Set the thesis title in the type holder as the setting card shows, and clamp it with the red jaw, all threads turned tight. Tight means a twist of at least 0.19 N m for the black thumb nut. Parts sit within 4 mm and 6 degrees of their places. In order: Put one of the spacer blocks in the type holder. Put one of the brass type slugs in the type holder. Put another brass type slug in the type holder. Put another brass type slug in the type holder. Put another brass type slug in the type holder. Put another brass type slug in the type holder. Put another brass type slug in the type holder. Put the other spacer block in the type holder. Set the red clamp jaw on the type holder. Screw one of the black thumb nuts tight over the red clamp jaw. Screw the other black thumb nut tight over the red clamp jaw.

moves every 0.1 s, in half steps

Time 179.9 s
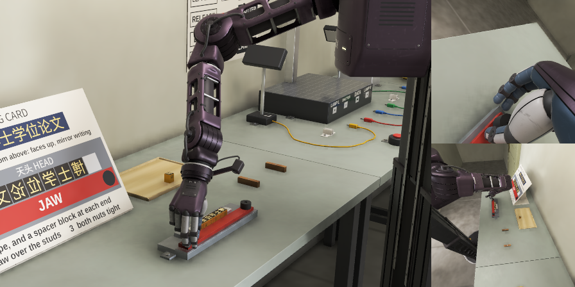C518 R493654560500600500473500404026t511519605i520557605m505558605r492533556l482533550e502566633

R480500531
R438502526
R434500505
R463500480m499494498
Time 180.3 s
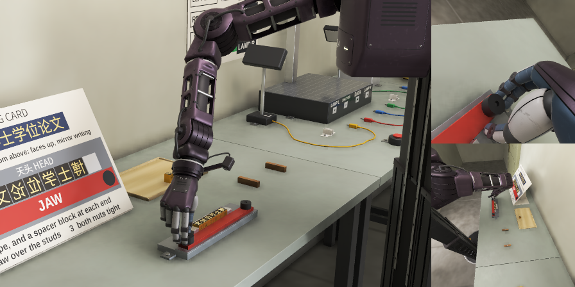C518 R486654564500600500473500404027t513521605i520561606m505559606r492533556l482533550e501563632

R519500467m500499500e504506478
R565500472e512530511
R564498497m500501500
R535498519t506504500
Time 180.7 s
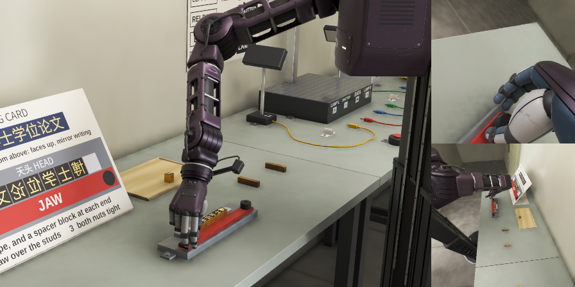C518 R493654560500600500473500404026t511519605i520557605m505558606r492533556l482533550e502566632

R480500531
R440500525t500501500
R452500507m499497499
R494500489m499494499
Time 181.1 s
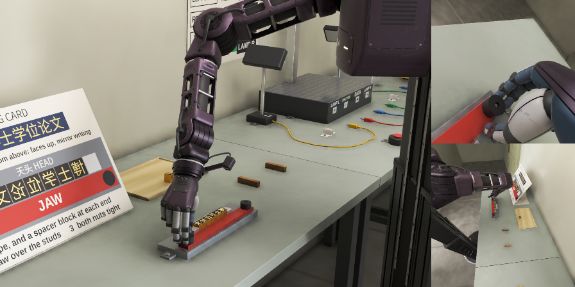C518 R488654564500600500473500404028t513521605i521562606m505561606r492533556l482533550e501563633

R520500484m500498500
Ri500497500
Ri500499500
Ri500501500
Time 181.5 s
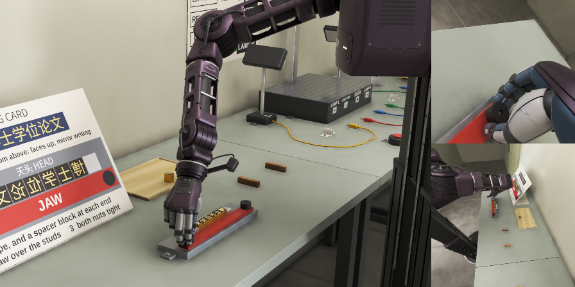C518 R489654563500600500473500404024t513521605i520557605m505558605r492533556l482533550e501564632

Ri500501500
hold
hold
R482500496
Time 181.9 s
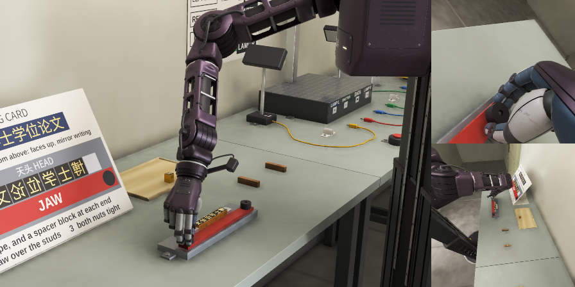C518 R489654563500600500473500404024t513521605i520558605m505557605r492533556l482533550e501564632

R469500492
R506500483
R555500480
R561498500
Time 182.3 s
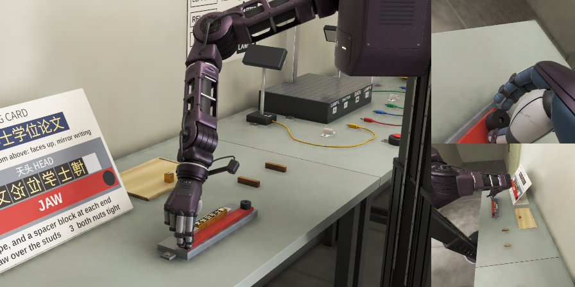C518 R492654560500600500473500404028t508518605i520558605m505557605r492533556l482533550e502565631

R535498519t508504500
R476500530
R438502524t501500500
R434500503
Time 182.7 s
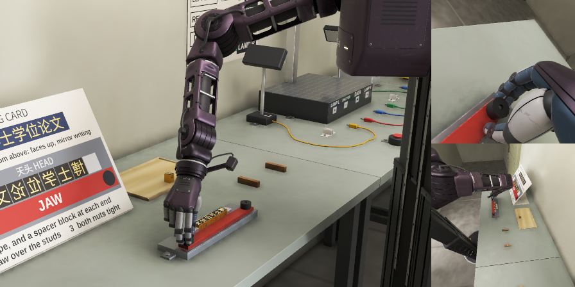C518 R487654565500600500473500404028t513521605i521562606m505560606r492533556l482533550e501564634

R467500479t499500500
R527498467i499497500
R569500473i500499500
R564498499e511530537
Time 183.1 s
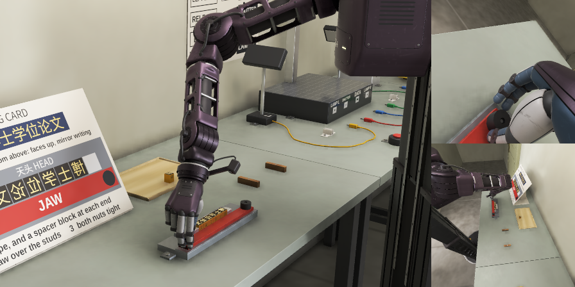C518 R492654560500600500473500404027t509518605i520558606m505558605r492533556l482533550e502565631

R531498520t507504500
R473500531
R440500525t501501500
R456500505m499497499
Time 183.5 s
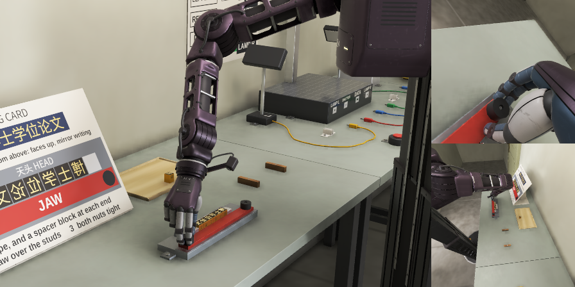C518 R488654564500600500473500404028t513521605i521563606m506560606r492533556l482533550e501564634

R498500487m499494498
R518498483i499495499m500499500
R513496488t499505500i500497499m500495500
Ri500500499
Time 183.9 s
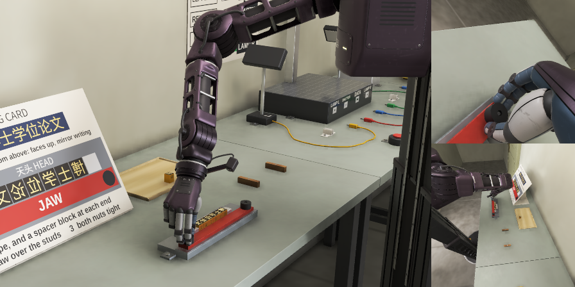C518 R489654562500600500473500404021t513523605i520557605m505555605r492533556l482533550e501564632

Rt500505500i500501500m500495500
Rt501508498i499497500m500497499
Rt502522492i499490498m500491496r500500498l501500498
Rt504533484i498484495m499485492
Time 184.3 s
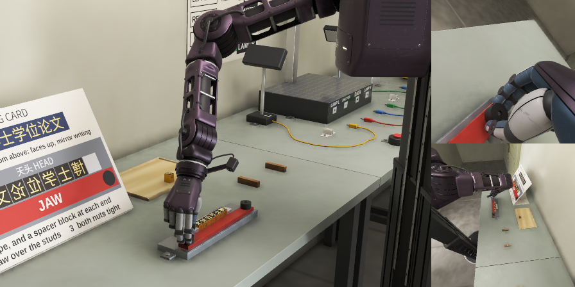C518 R489654562500600500473500404018t513524605i519555605m505554606r492533555l482533550e501564632

Rt504534482i498485494m499483491r500500497
Rt504535482i498484494m499482491l500500498
Rt504534483r500500498
Ri498485495r500500498l500500498
R499498496500504500500r500500498l500500498
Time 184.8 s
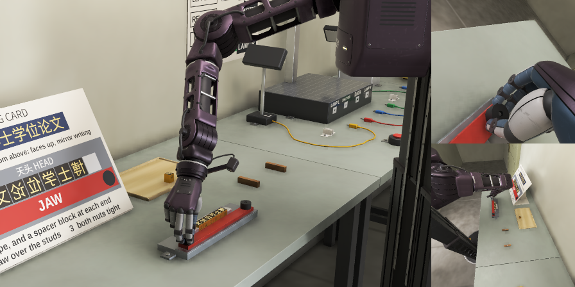C518 R489654562500600500473500404015t513525604i520553604m503553605r492533552l482533546e501564632

R501498496500518500500
R501500496500536500500t503532484i499487495m502484492r500500498l500501498
R498500498500546502500t503531485i499488496m502485493r500500498
R498498498500548502500t503530486i499489496r500501498l500501498e528548524
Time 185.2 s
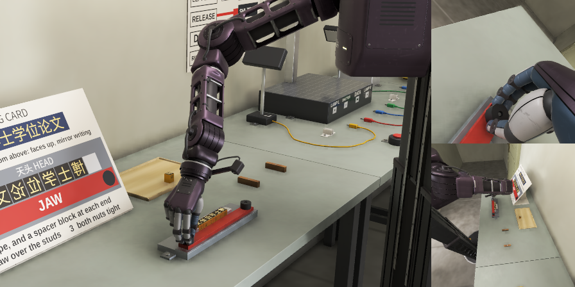C518 R489654562500600500458500409015t512525604i520552604m506554605r492533550l482534544e505572638

R500498498500548500500t504529487i498490496m498485493
R498500498500548500500t506528488i498491497l500501499
R498500500500548502500t507527489i498492497r500501499
R498498500500548502500t508526489
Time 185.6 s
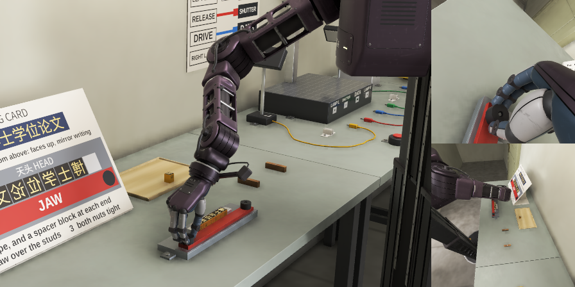C518 R489654562500600500427500431016t509525604i520552604m507555605r492534548l482535543e510580639

R498500500500548500500e517528485
R498500500500546500500m497485493r499501499
R500498500502548500500t509527489m497484493
R500498500502544500500t510528488
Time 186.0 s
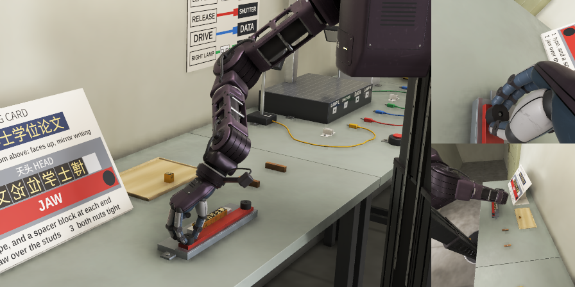C518 R489654562500600500409500459015t509526604i521552604m505555605r491535547l482535543e514586636

R500498500500528500500t511528488i497490497r500501500
R500498500500512500500
Rt512528488
Rt513527488
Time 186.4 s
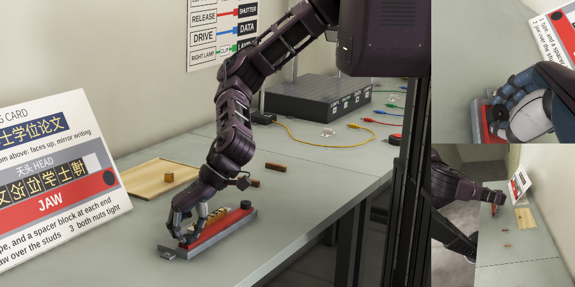C518 R489654562500600500404500471015t508526604i520552605m504554605r491536547l482535543e516588634

Rt513526489
R498500502500510500500t513525489m501486493
R498500502500524500500i498491496
R500498502502534500500t513525490
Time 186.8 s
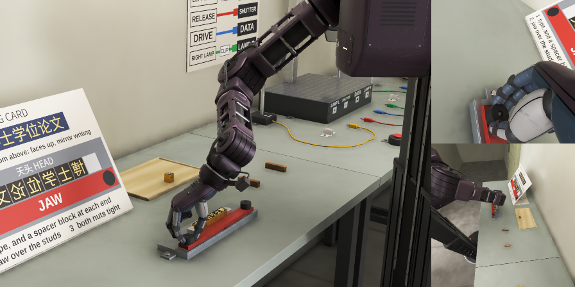C518 R489654562500600499403500477015t509526604i521552605m505554605r491536547l482535543e517589633

R500498500502538500500e512510472
R500500500500530500500t514527488i496490496m499485493
R500498502500516500500
Rt515529487i496489496m499483492
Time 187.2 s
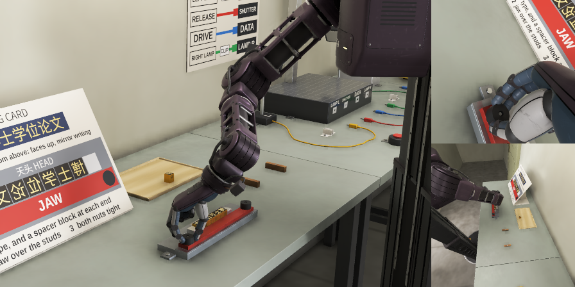C518 R489654562500600500400500496015t509526604i521552604m505555605r491536547l482535543e519590629

Rt515530485i497488495
Rt515531484i497487495m500482491
R499500504500504500500
R500500500500516500500t515532484e484482480
R502498498500530500500t516532484i497486495e449436449
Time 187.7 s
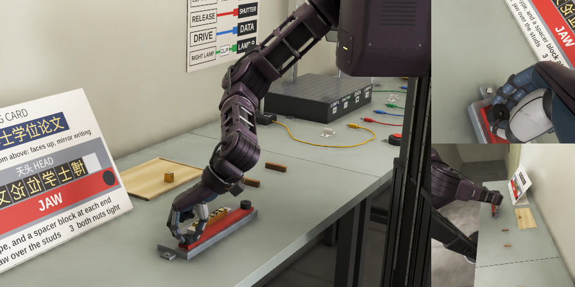C518 R489654562500600499400500500014t509526604i520552604m503555605r491536547l482535543e518589627

R500500502500538500500e442414431
R497500504502540500500e460426433
R497498505502528498500t516530485
Rt517529486i496488495m501482492
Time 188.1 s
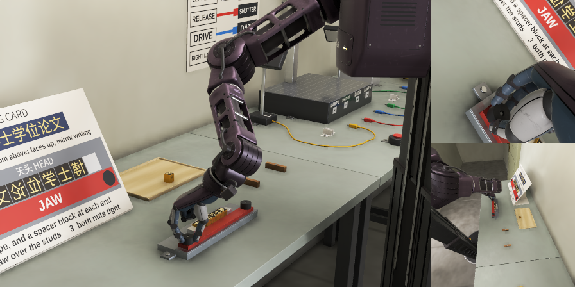C518 R489654561499600499403499523013t513527604i521551604m503555605r491536547l482535543e509576616

Rt512527488
Rt492514494i499493497m501486494
Rt490502500i500494498m501491496
Rt492498502i500495499m500495498
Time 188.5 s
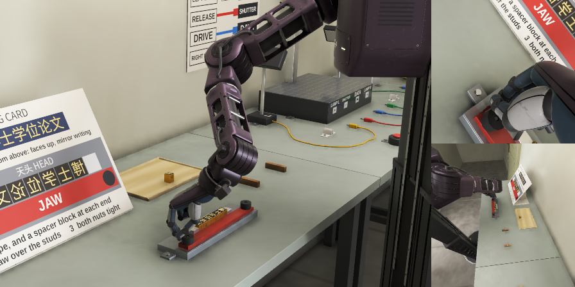C518 R487654563500600500403500525000t525548596i518548603m504546603r491536547l482535543e509576616

Rt490487506i501502500m501503500r500500501l501498502
Rt489474508i501510501m501511501r500499504l500499504
Rt488469508i502513501m501514501r500498505l500498504
Rt488465508m500512502l500499503
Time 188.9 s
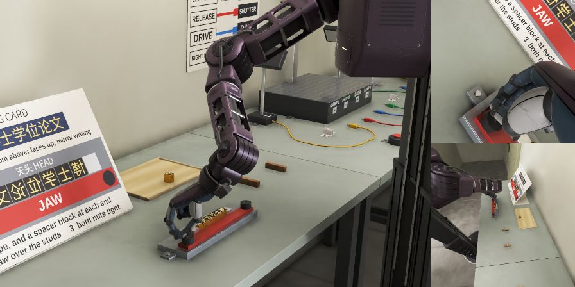C518 R487653562499600500403499525002t521543597i519557605m505557604r491535551l482534546e509576616

R515508499500498498500t487463507m500506501r500500502
Rt487462505r500500502l501500501
R510514500t488463503l501500501
Rt489464501r500500502l500500501
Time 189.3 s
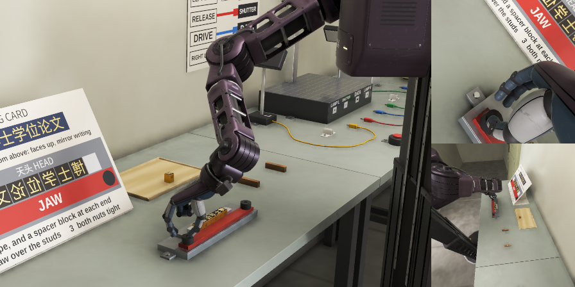C518 R488652562498600499403499525024t514526602i520562605m505563605r492534553l482533548e509575616

Rt490466500m500499500l500500501
Rl500500501
Rt504508501r500499501l500500501
Rt507520502
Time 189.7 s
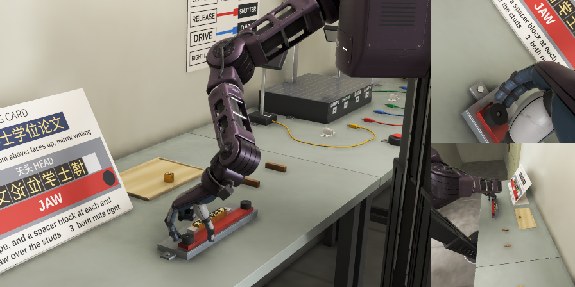C518 R489654562500600500403500525053t506496603i520562605m505562605r492534555l482533549e509577616

Rt507520502
Rl501500501
hold
R502500498500496500500
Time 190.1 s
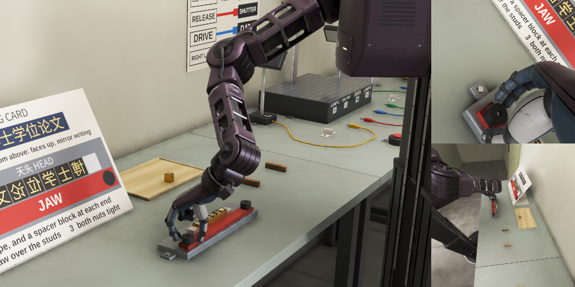C518 R489654562500600500403500524033t512516605i520562605m505562605r492534555l482533550e509576616

R502500498500474500500
R502498500500448500500e487490536
R502498500500428500500e483488554
R502500500500416500500e491498567
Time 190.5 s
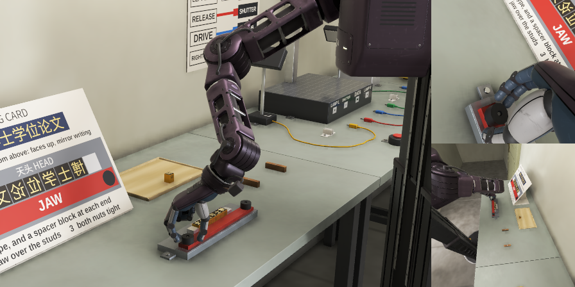C518 R489654562500600500400500493033t513516605i520562605m505562605r492534555l482533550e507575622

R502500500500412500500e497506577
R502500500500412500500e496498569
R500498500500418500500e494488552
R500498500498432500500t500505500i500496501m500496500
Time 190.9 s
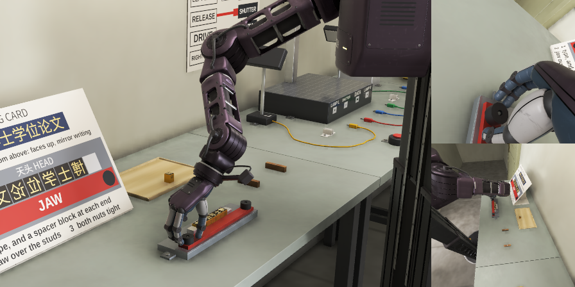C518 R489654562500600501422500437033t513516605i520562605m505562605r492534555l482533550e506574634

R498498498498458500500
Rt500506499i500491500m500495500
Rt500506500i500494500m500495500
Rt500505500i500494500m500495500
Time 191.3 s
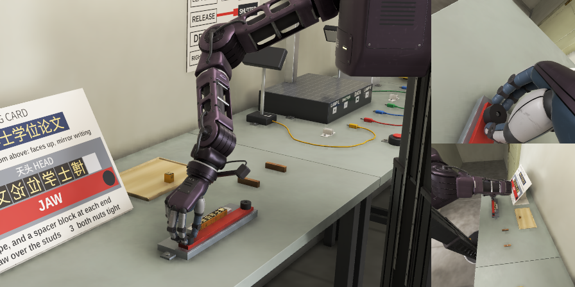C518 R489654562500600500435500424022t513521605i520555606m505557605r492534555l482533550e505572636

R502500498t500499500i499499500m500495500
Rt501513496i498492498m500495498r500500499l500500499
Rt503526489i497486494m499489494r500500498l500500498
Rt503527489r500500497
Rt503524490l501500498
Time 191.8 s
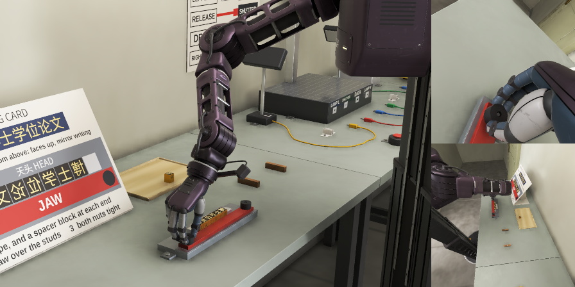C518 R489654562500600500435500424016t512524604i519553605m505553605r492534553l482533549e505572636

Rr500500498l501500498
Rr500500498
R500498498500502500500r500500498l500500498
R500498498500518500500
R500498498500536500500r500500498l500500498
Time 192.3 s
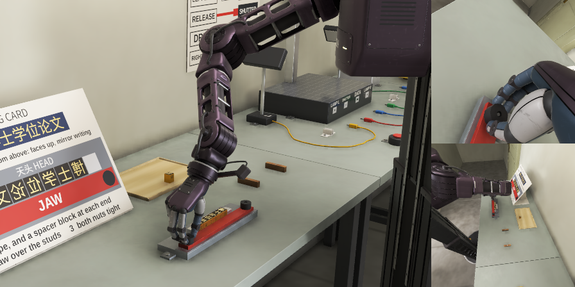C518 R489654562500600500432500427016t512524604i519553605m504553604r492533551l482533546e506573636

R500498498500546500500
R500498498502548500500
R500498500502546500500t507525490i498486495r500501498l500501499e514522482
R500498500500546500500t509528488i498485495m500488495
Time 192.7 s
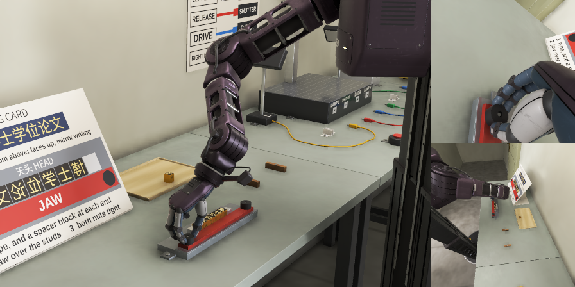C518 R489654562500600500414500449015t508525603i520552605m505553604r492533549l482533545e509579634

R500498500500548502500t511531486i498484494m500486494l500501499
R500498500500548500500t513533484i497484493m500485493r500501499l500501499e514520472
R500498500502548500500t515532485i497485494
R500498502502548500500t517530486i497486494r500501500
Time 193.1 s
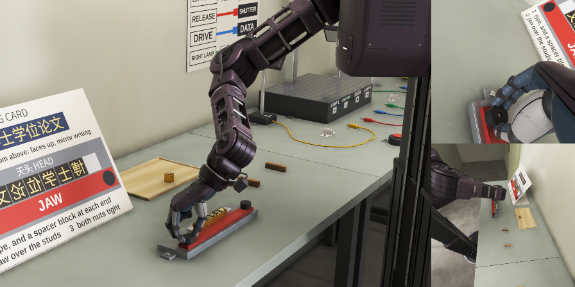C518 R489654562500600500401500484013t503526603i520550604m507554605r492535547l482535543e512583629

R502498502502548500500t519529487i497488495m497486493r499501500e513514466
R504498501500544500500t520526489i497491496m497487494e489478451
R504498499500530500500t521523491m498489495r500501499e480464457
Rt522520493m500490496
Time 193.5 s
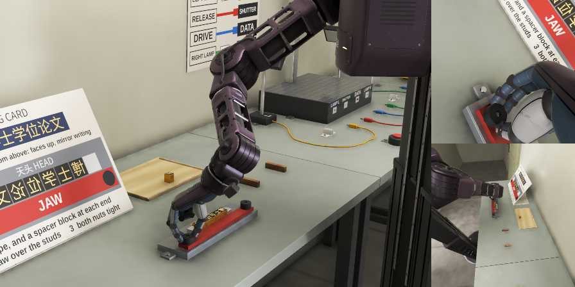C518 R489654563500600500401500513010t504528602i521552605m505550603r491536547l482535543e511581622

Rt510518494i497490497m500494498
R502498490t509517494m500495498
Rm500496498
Rt509513496i498491497m500497499r500500501
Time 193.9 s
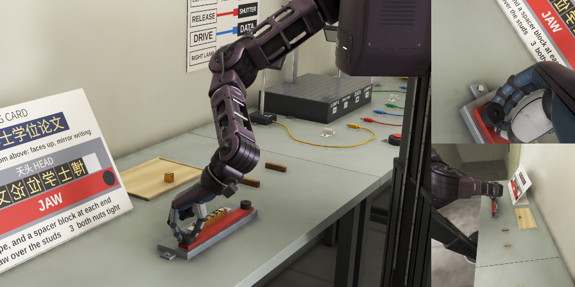C518 R489654563500600500401500514010t504528602i521552605m505550603r492536547l482535543e511580621

Rt509504499i499499499m500503500r500498502l501499502
Rt508493502i499507500m500510502r500498505l500499504
Rt508489502i499509500m500512502r500498507l500499504
Rt509489502i500509500
